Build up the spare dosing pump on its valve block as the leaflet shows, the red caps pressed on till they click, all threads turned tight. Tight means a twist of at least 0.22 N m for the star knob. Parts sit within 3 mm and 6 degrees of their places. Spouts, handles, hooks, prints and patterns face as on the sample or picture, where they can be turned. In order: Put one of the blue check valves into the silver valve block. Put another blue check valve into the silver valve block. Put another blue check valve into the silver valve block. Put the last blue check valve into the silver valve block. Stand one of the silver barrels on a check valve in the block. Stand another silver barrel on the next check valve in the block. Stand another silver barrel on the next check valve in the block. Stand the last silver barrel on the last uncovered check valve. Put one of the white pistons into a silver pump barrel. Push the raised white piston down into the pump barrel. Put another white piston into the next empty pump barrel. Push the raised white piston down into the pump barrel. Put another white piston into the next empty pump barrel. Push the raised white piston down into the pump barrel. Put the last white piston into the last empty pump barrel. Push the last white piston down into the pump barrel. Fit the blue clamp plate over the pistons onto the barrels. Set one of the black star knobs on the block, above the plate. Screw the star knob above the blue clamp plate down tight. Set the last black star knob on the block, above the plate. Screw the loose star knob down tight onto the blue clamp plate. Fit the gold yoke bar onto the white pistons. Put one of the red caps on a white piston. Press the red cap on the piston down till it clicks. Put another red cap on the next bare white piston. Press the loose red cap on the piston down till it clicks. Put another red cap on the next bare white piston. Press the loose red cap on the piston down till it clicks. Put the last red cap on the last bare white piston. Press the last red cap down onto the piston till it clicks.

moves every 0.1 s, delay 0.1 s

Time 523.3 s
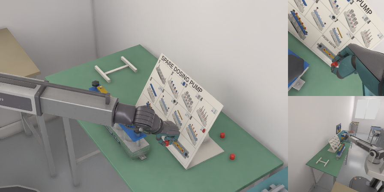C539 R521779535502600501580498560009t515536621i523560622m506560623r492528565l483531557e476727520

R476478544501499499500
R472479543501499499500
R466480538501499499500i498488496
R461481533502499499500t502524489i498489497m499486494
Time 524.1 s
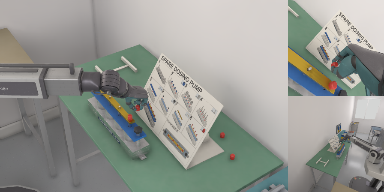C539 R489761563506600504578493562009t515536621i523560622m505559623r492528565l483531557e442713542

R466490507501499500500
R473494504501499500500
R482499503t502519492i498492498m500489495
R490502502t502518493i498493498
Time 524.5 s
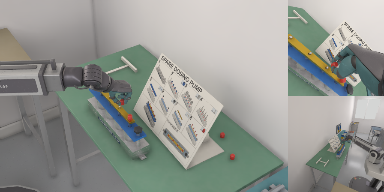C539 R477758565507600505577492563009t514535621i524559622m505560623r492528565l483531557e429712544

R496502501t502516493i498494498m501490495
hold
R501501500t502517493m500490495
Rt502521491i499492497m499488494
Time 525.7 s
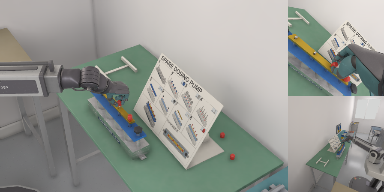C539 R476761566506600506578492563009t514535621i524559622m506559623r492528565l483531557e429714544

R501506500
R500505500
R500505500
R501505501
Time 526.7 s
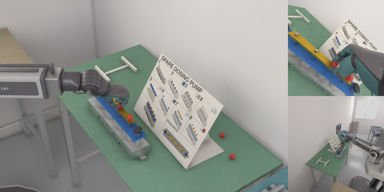C539 R476764565506600506578492563010t514535621i524560622m506560623r492528565l483531557e429716544

Rr500500499l499500500
R500496501t500500499i500501500m500501500r500500499l500500501
R500491501i500501500l500500501
R501486500t500495500i500505500m500505500r500500501
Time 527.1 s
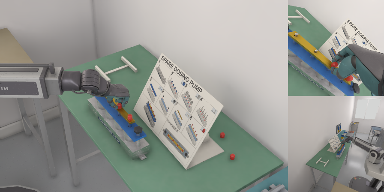C539 R475763566506600506578492563014t514533621i524561622m506562623r492528565l483531557e429714544

R500484499t500490500i500512500m500510499r500501505l500499505
R497489495499500502500t501488500i500515500m500513499l500501509
R494495491498500503500t501490501i500512501m500510500l500500506
R493500488497500503500i500506500r499502507l500502508
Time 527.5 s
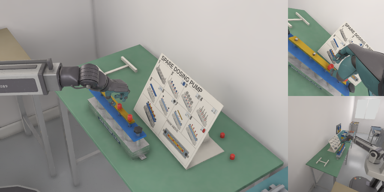C539 R474757564504600505578494563036t515523621i524574623m506573622r492529570l482530562e428710542

R493502488496500503500i500501500r499502507
R495503491t500499500i500498500l500501505
R498503496498500502500i500499500
R500502499r500500501l500501502
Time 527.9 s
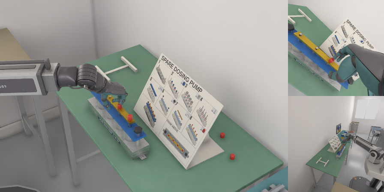C539 R471758559501600501578499563043t515519622i524577623m506576623r491531577l482532568e427710541

R501501500l500501502
hold
hold
R501503500
R501505500
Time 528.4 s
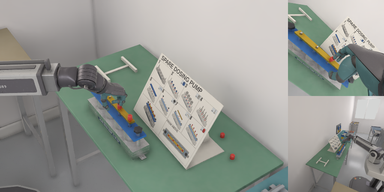C539 R471758559500600500578500563042t515519622i524576623m506576623r491531578l482532570e427710541

R501506500
R501507500
R502509500
R502512500
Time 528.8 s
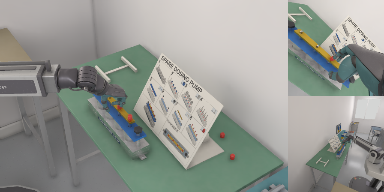C539 R471760559500600500578499563042t515519622i524577623m506576623r491531578l482532570e427712540

R501512500
R501513499i499500500
hold
R501513500
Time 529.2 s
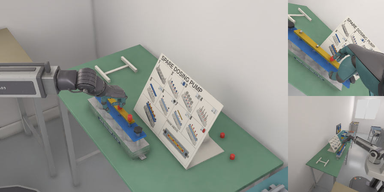C539 R471761559502600503578497563042t515519622i524576623m506576623r491531578l482532570e427713540

Ri499499501
hold
R501512499t500499500i500501501m500501500
R502506499
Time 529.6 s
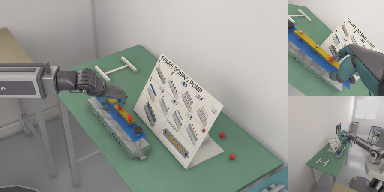C539 R471761559502600503578496563042t515519622i524576623m506576623r491531578l482532570e427713540

R502499500
R501495505
R499492510498499501500
R497489518499497500500
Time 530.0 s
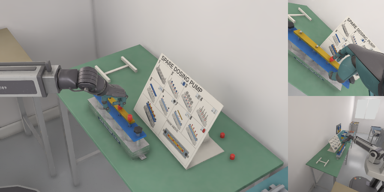C539 R472760560500600501578499563044t515518622i524577624m506577623r491531578l482532570e428711541

R497487528499496500500i500500499
R497486537500495501500
R497485544500495501500
R496484548500494500500
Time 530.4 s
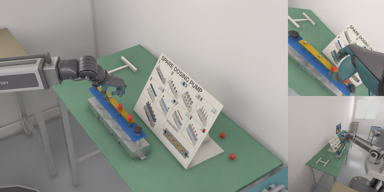C539 R470753573500600500573500568044t515518622i524577623m506577623r491531578l482532570e428705553

R496484549501493500500
R496484549501493500500
R496484549501494500500
R495484549501494500500
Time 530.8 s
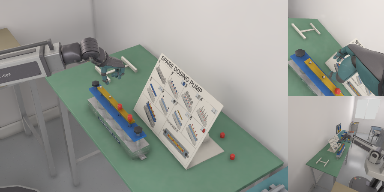C539 R468746594500600499567500575044t515518622i524577623m506577623r491531578l482532570e428699569

R495484549501493500500
R496484549501493500500
R496484549501494500500
R496484549500494500500
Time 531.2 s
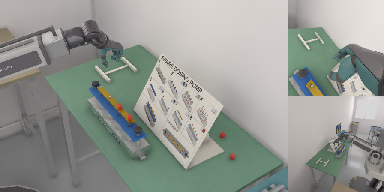C539 R466739616500600500559500581044t515518622i524577623m506577623r491531578l482532570e429693586

R496484548500494501500
R496484548501493501500
R496484547501493500500
R496485543501494500500
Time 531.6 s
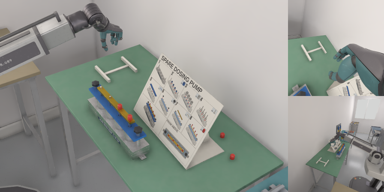C539 R463732637500600499551501586044t515518622i524577623m506577623r491531578l482532570e431686603

R497487538501495500500
R498490530501496500500
R498492524501497500500
R499494517501498500500
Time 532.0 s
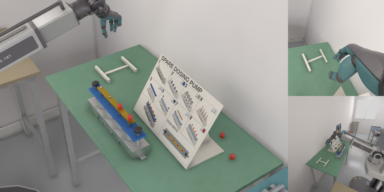C539 R462727653500600499545500589044t515518622i524577623m506577623r491531578l482532570e432682615

R500496510
R500498505
R501500501
hold
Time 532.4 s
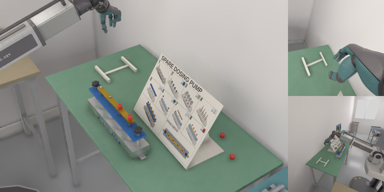C539 R461725657500600500544500590044t515518622i524577623m506577623r491531578l482532570e432681617

hold
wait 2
R501500499
R501500498
hold
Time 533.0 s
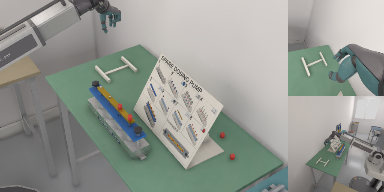C539 R461725657500600500544500590044t515518622i524577623m506577623r491531578l482532570e432681617

hold
hold
B500499500
B501494500
B503488500
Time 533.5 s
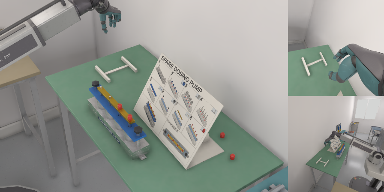C539 R461725656500600500544500590044t515518622i524577623m506577623r491531578l482532570e433681616

B505482500
B507476500
B508470500
B509465500
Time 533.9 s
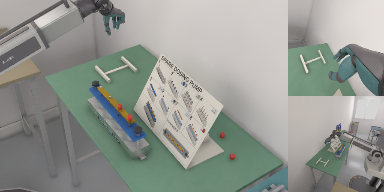C539 R468725650500600500544500590044t515518622i524577623m506577623r491531578l482532570e440681608

B511460500
B512454500
B514449499
B515446499
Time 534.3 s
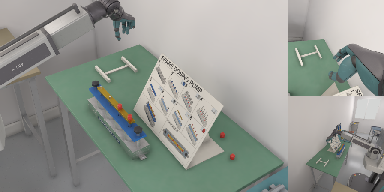C539 R481725636500600500544500590044t515518622i524577623m506577623r491531578l482532570e455681594

B516442500
B516438500
B517435500
B518433500
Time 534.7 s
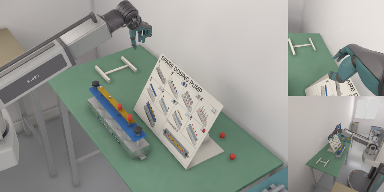C539 R498725620500600500544500590044t515518622i524577623m506577623r491531578l482532570e469681580

B519432500
B519430500
B519429500
B519428499
